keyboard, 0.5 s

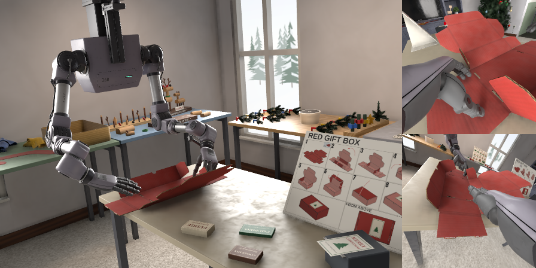R -389 562 1410, 9 96 27, 97 -14 19, 29, tips 56 104 74, 30 143 97, 5 153 102, -20 145 97, -44 123 85. L -57 587 1648, -41 88 -24, -39 6 92, 81, tips 18 4 124, 24 -90 126, 5 -94 125, -11 -41 63, -27 -38 57. Base. Camera 1366, -2 23 97, 100 9 0

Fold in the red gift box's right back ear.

R> d14 r18 s23 i11 e18 j2 L> x14 thumb 0 4 0 index 0 -1 0 middle 0 -2 0 ring 0 -1 -3 little 0 -1 -2
